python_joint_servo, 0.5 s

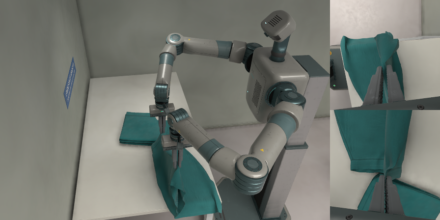R joints 96 19 -111 98 -87 71 -16, 587 -42 962, 0 0 -100, 100 8 0, 3. L joints 89 55 -86 115 90 -92 -23, 543 296 1055, 0 -1 -100, 99 12 0, 10. Torso joints 788. Base. Camera 653 1152 2007, -5 -80 -60, -100 7 -1
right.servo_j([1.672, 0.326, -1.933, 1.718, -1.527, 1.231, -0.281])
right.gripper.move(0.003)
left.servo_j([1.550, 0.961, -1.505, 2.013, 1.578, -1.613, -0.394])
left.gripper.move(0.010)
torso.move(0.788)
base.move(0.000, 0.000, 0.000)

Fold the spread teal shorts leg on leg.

right.servo_j([1.662, 0.339, -1.945, 1.778, -1.559, 1.218, -0.265])
right.gripper.move(0.002)
left.servo_j([1.521, 0.996, -1.510, 2.119, 1.554, -1.595, -0.324])
left.gripper.move(0.005)
